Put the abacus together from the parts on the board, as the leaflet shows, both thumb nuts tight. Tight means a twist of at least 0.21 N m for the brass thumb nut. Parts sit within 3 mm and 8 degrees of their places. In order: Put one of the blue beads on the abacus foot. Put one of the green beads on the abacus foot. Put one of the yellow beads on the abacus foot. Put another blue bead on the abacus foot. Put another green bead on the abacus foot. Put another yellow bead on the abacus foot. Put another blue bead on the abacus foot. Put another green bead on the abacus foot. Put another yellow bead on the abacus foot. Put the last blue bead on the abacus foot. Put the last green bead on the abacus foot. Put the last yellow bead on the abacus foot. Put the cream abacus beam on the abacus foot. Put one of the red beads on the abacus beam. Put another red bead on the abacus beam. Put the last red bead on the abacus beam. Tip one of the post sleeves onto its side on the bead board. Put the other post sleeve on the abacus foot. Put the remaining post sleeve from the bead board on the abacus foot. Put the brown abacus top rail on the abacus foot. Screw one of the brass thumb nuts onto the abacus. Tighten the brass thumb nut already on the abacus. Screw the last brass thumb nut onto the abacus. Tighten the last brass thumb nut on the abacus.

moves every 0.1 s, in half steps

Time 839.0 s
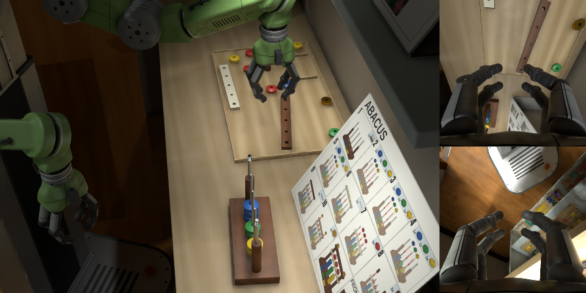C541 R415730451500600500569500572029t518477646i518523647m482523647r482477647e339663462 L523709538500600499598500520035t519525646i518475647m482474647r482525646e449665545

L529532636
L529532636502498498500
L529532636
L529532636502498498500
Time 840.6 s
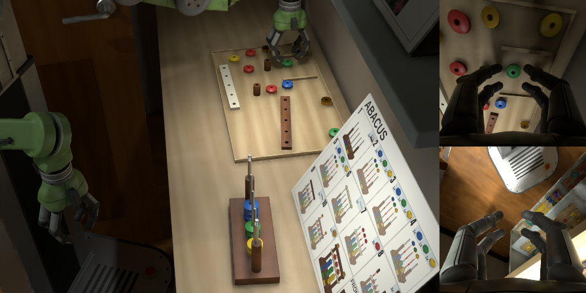C541 R415730451500600500569500572029t518477646i518523647m482523647r482477647e339663462 L540734615500600500598500522035t519525646i518475647m482474647r482525646e473663577

L500498500
hold
L500506498t500495500i500505500m500506500r500495500
L498522498t500489500i500511500m500511500r500489500
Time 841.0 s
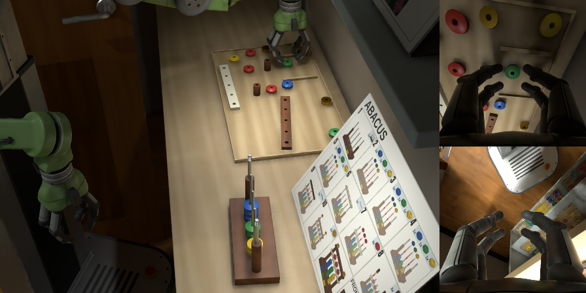C541 R415730451500600500569500572029t518477646i518523647m482523647r482477647e339663462 L540735615500600500598500522030t519522646i518477647m482477647r482523647e473663577

L498532498t500488500i500512500m500512500r500488500
L498532498t500497499i500505499m500505499r500496499
L498524498t500494498i500510497m500510497r500490497
Lt499500500i500501500m500501500r500499500
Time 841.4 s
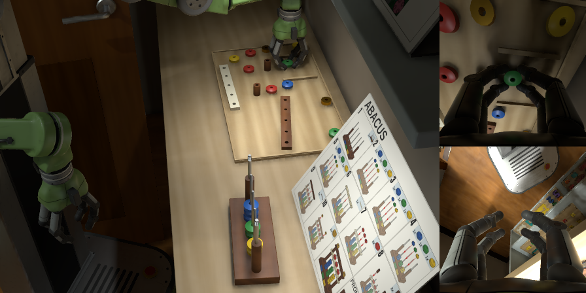C541 R415730451500600500569500572029t518477646i518523647m482523647r482477647e339663462 L540741615500600500598500522011t519514645i518487645m482487645r482513645e474663578

Lt500496500i500506499m500506499r500494499
Lt500493497i500511496m500510496r500490496
Lt500489496i500515494m500515494r500485494
L498502500m500513494
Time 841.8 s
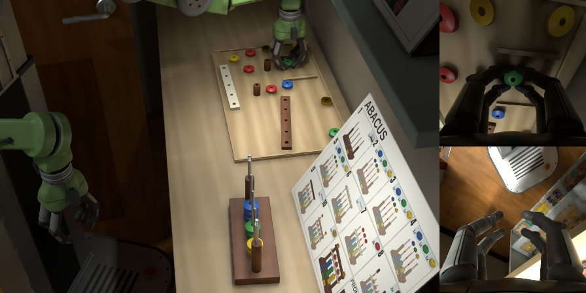C541 R415730451500600500569500572029t518477646i518523647m482523647r482477647e339663462 L540741615500600500598500522006t519511645i518489645m482490645r482511645e474663578

L497486491r500486494
L493460479500498500500i500514494m500512495
L488442447
L480442408500496500500
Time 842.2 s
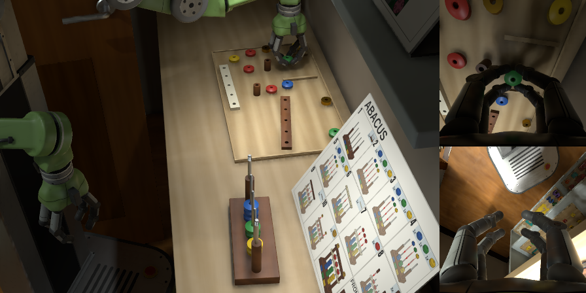C541 R415730451500600500569500572029t518477646i518523647m482523647r482477647e339663462 L539733607500600501597500523006t519511645i518489645m482491645r482510645e470666574

L473448378
L470452368498496502500e455526438
L473456366498496502500
L473456366498496502500i500513494m500511495r500488495
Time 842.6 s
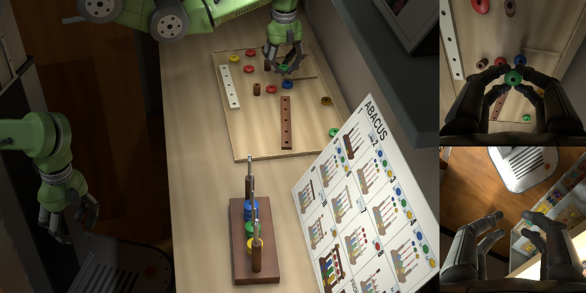C541 R415730451500600500569500572029t518477646i518523647m482523647r482477647e339664462 L533723580501600501597499526006t519511645i518489645m482491645r482510645e460671561

L472456368498496502500
L472456368498496502500
L473456366498496502500
L473454366498496502500
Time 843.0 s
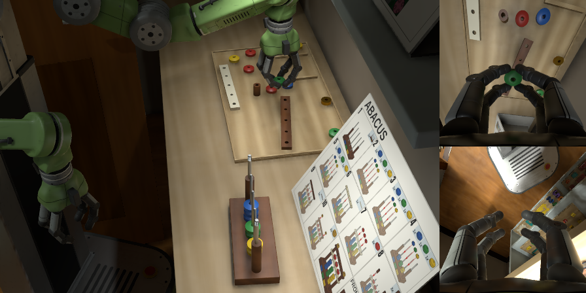C541 R415730451500600500569500572029t518477646i518523647m482523647r482477647e339664462 L528714553501600501596498529006t519511645i518489645m482491645r482511645e453670551

L473456366
L473456366497496504500
L473458366
L473460366498496502500
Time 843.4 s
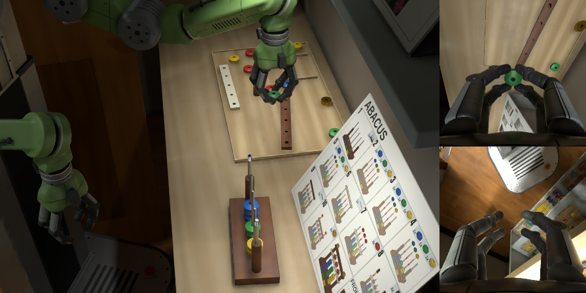C541 R415730451500600500569500572029t518477646i518523647m482523647r482477647e339664462 L522706526501600501595499531006t519511645i518489645m482491645r482511645e450664543

L471464364498496502500
L471468364498496502500
L471472364498496500500
L471476362498496500500
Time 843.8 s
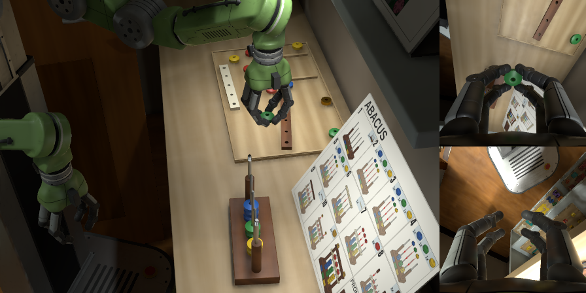C541 R415730451500600500569500572029t518477646i518523647m482523647r482477647e339664462 L517700498501600501594499534006t519511645i518489645m482491645r482511645e451658534

L471480362498496502500e518476438
L472484360498496502500e521478432
L472490360498496500500e520478428
Re500500500 L471494362498496500500e516476426
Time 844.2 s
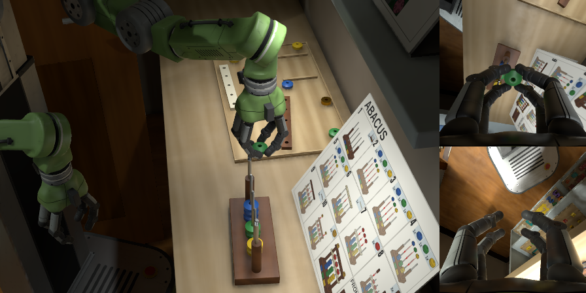C541 R415730450500600500569500572029t518477646i518523647m482523647r482477647e339664462 L511697469500600501593500536006t519511645i518489645m482491645r482511645e455653520

Re500498500 L473500376498496500500e515480430
L479504403
L485506439
L492502474
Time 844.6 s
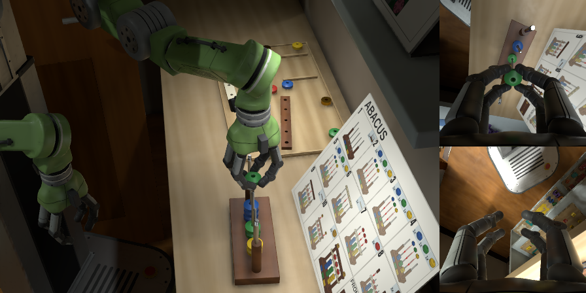C541 R415730450500600500569500572029t518477646i518523647m482523647r482477647e339664462 L508698451500600501593500538006t519511645i518489645m482491645r482511645e457649508

hold
hold
L500498502
hold
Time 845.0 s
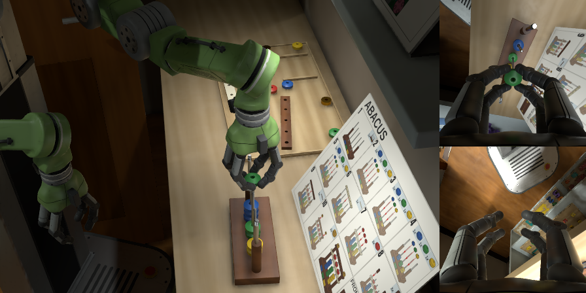C541 R415730450500600500569500572029t518477646i518523647m482523647r482477647e339664462 L508698451500600500593500538006t519511645i518489645m482491645r482511645e457649508

hold
L500518502
L500536502
L498542502
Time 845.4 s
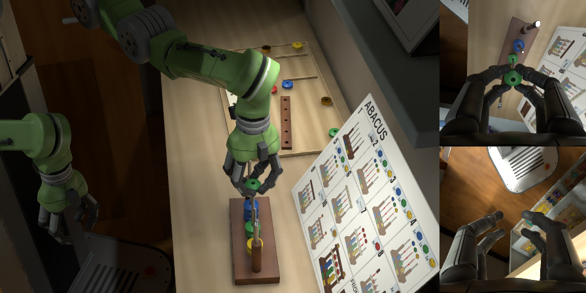C541 R415730450500600500569500572029t518477646i518523647m482523647r482477647e339664462 L508703451500600500593500538006t519511645i518489645m482491645r482511645e457651508

L500540502
L498552502
L498566502
L498576502
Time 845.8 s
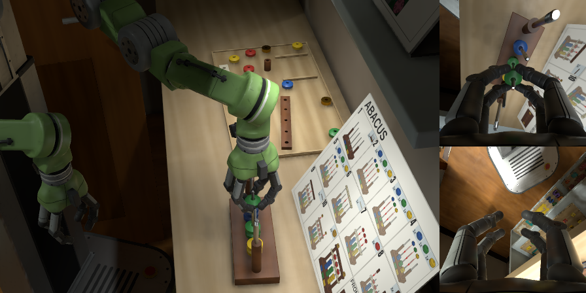C541 R415730450500600500569500572029t518477646i518523647m482523647r482477647e339664462 L508715451500600500593500538006t519511645i518489645m482491645r482511645e457656508

L500580502
L500568502
L500550502
L498526502
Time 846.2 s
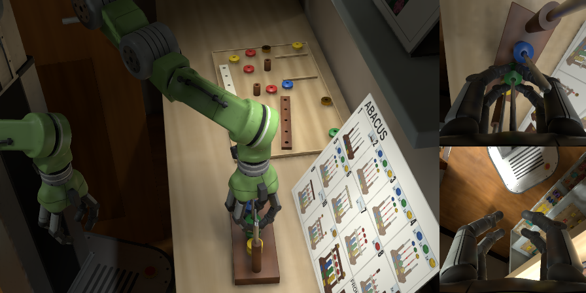C541 R415730450500600500569500572029t518477646i518523647m482523647r482477647e339664462 L508728451500600501593500538006t519511645i518489645m482491645r482511645e457661508

hold
hold
hold
Lt499493497i500512495m500510496r500489495
L500496502t499498498i500506497m500504497r500495497
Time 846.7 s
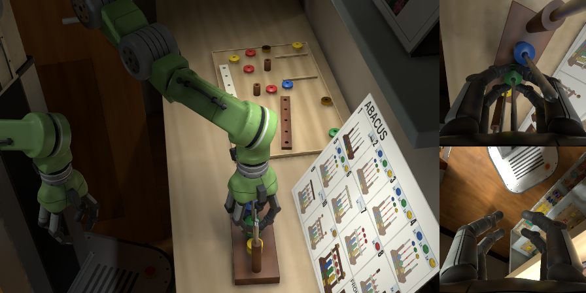C541 R415730450500600500569500572029t518477646i518523647m482523647r482477647e339664462 L508729451500600500593500538006t519511645i518489645m482491645r482511645e457662508

Lt499507500i500494500m500493500r500506500
L500492502t499513501i500486501m500485502r500514501
L498468502t499514502i500485502m500484503r500515502
L498432502t500510501i500488501m500487502
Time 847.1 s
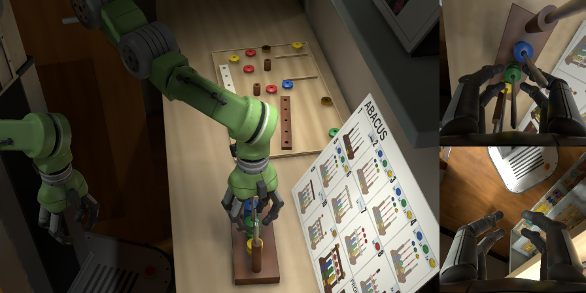C541 R415730450500600500569500572029t518477646i518523647m482523647r482477647e339664462 L508724451500600500593500538032t518525647i518476646m482477647r482524646e456661508

L500394502t500503500i500495500m500495500r500505500
L503374509i500499500r500501500
L515380535500498500500m500501500
L530404568500494500500
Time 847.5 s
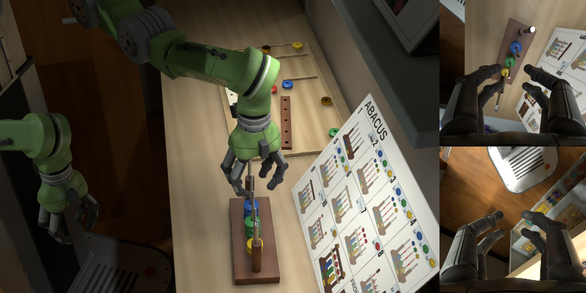C541 R415730450500600500569500572029t518477646i518523647m482523647r482477647e339664462 L509701455501600499592499538036t518526646i518474647m482474647r482526646e457652510

L540448604502492502500
L542486628502492502500
L532510643502492502500e489528571
L517518647502492500500
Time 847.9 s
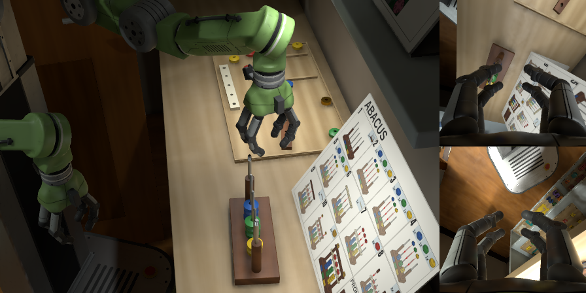C541 R415730451500600500569500572029t518477646i518523647m482523647r482477647e339664462 L517698481500600499590500544036t518526646i518474647m482475647r482526646e456653522

L499524646502492500500
L487526644502490500500
L483528643502490502500
L483530643502492502500
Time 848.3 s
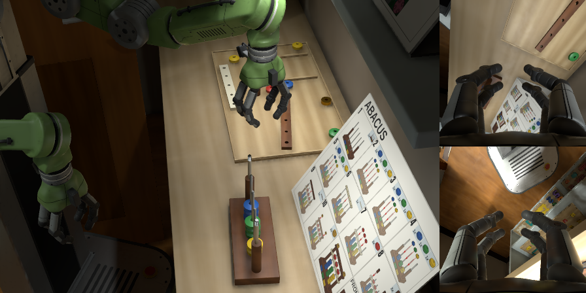C541 R415730451500600500569500572029t518477646i518523647m482523647r482477647e339664462 L515703510500600499587500549036t518526646i518474647m482475647r482526646e447660537

L483530643502492500500
L481532643502492500500
Re500498498 L481532643502490500500e462532534
L482530641504490501500
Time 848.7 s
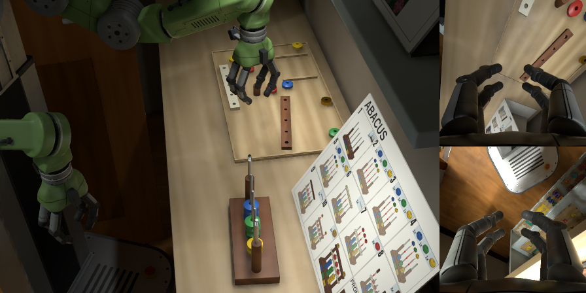C541 R415730451500600500569500572029t518477646i518523647m482523647r482477647e339664462 L511710539501600498584500555036t518526646i518474647m482475647r482526646e438666546

L482530641504492501500
L481530643502492500500
L481530643502490500500
L483530643502490500500
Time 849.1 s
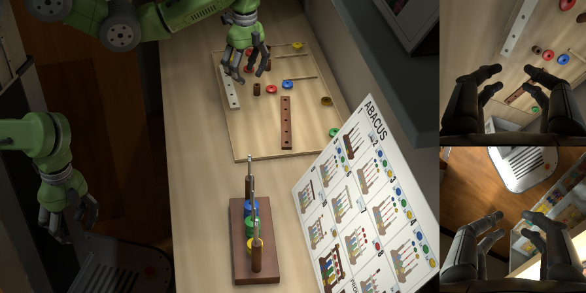C541 R415730451500600500569500572029t518477646i518523647m482523647r482477647e339664462 L507716568500600498580501560036t518526646i518474647m482475647r482526646e434670551

L483530643504492501500
L482530641504492501500
L482530641502492500500
L482530641502490498500
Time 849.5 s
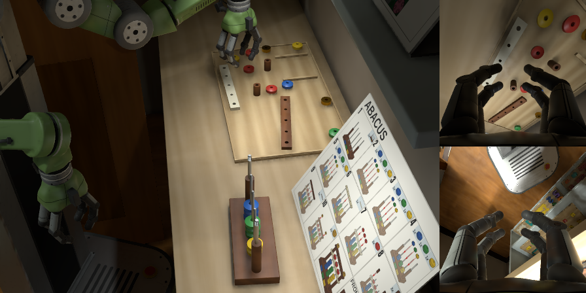C541 R415730451500600500569500572029t518477646i518523647m482523647r482477647e339664462 L504722597500600498577501564036t518526646i518474647m482475647r482526646e438673558

L482530641504490499500
L483532635504492501500
L486544601504494501500
L490552561
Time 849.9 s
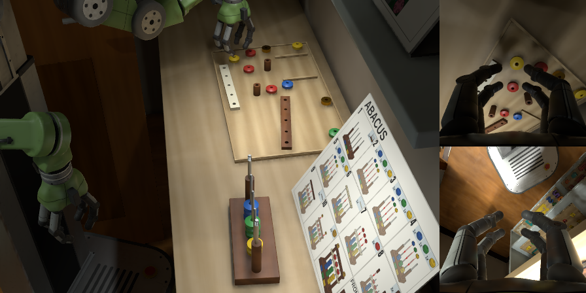C541 R415730451500600500569500572029t518477646i518523647m482523647r482477647e339664462 L501731621499600498573501568036t518526646i518474647m482475647r482526646e444674569

L496538526
hold
L498500500
hold
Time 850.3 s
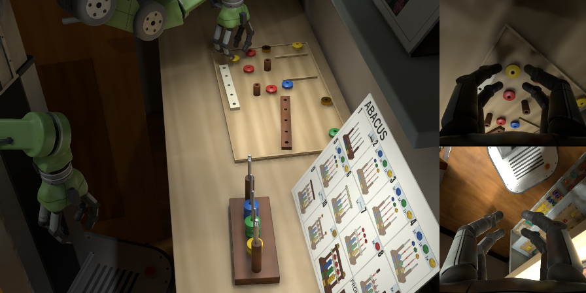C541 R415730451500600500569500572029t518477646i518523647m482523647r482477647e339664462 L501734623500600500573500568036t518526646i518474647m482475647r482526646e445676570

hold
hold
hold
hold
L501498496
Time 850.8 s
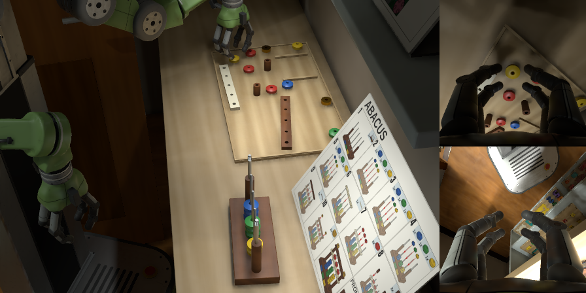C541 R415730451500600500569500572029t518477646i518523647m482523647r482477647e339664462 L501734623500600500573500568036t518526646i518474647m482475647r482526646e444676570

hold
L499500496
L498500498
hold
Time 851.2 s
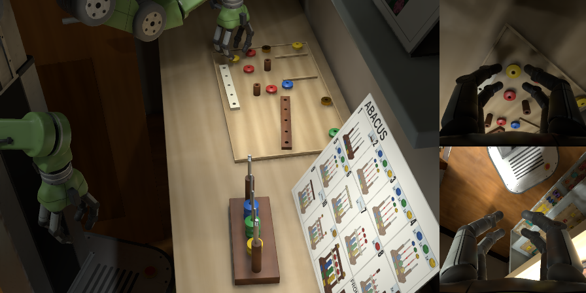C541 R415730451500600500569500572029t518477646i518523647m482523647r482477647e339664462 L501734622500600500573500568036t518526646i518474647m482475647r482526646e444676570

hold
L500514498t500495500i500505500m500506500r500495500
L500528498t500489500i500511500m500512500r500489500
L498534498t500489500i500512500m500512500r500488500
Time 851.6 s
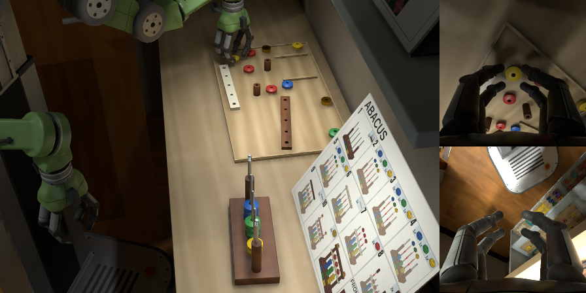C541 R415730451500600500569500572029t518477646i518523647m482523647r482477647e339664462 L501738622500600500573500568022t518518646i518480647m482482647r482520647e444677570

L498530500t500499500i500503499m500503499r500497499
L500518500t500495498i500509497m500509497r500492497
Lt500490496i500514495m500515494r500486495
Lt500488496i500517494m500517493r500484494
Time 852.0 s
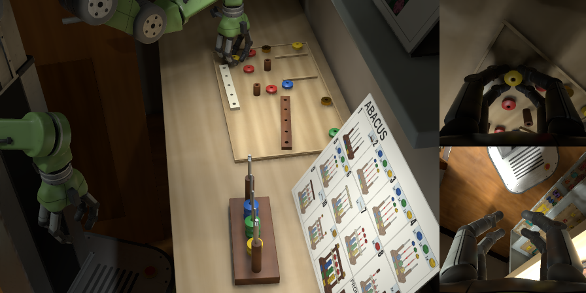C541 R415730451500600500569500572029t518477646i518523647m482523647r482477647e339664462 L501741623500600500573500568010t519513645i518488645m482491645r482511644e444678570

L498502498i500514495m500513495
Lm500510496r500490496
L499496496
L499474484
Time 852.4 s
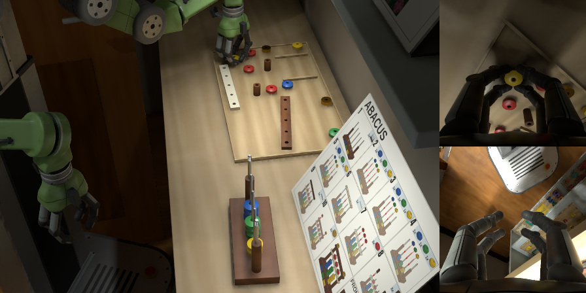C541 R415730451500600500569500572029t518477646i518523647m482523647r482477647e339664462 L501740622500600500573500568006t520512645i518490645m482492644r482510644e444678570

L504448464498504500500
L510442425500508500500
L514450387500510500500
L515456365500512500500
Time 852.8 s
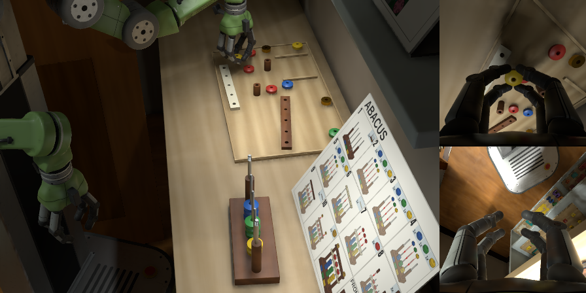C541 R415730451500600500569500572029t518477646i518523647m482523647r482477647e339664462 L503730605500600501577499564006t520512645i518490645m482492644r482510644e440677563

L518458361498514500500e475496454
L518460361498514502500e480494460
L518460361498512502500
L518460363496512501500
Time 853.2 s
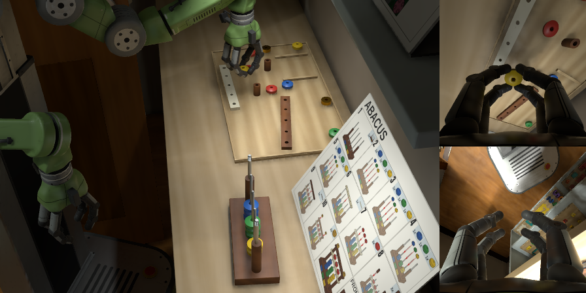C541 R415730451500600500569500572029t518477646i518523647m482523647r482477647e339664462 L507721576500600501582499557006t520511645i518490645m482492644r482510644e435675554

L518460363496514501500
L518460361498514500500i501512494m501508497r501490496
L518460361498514500500
L518460361498512502500
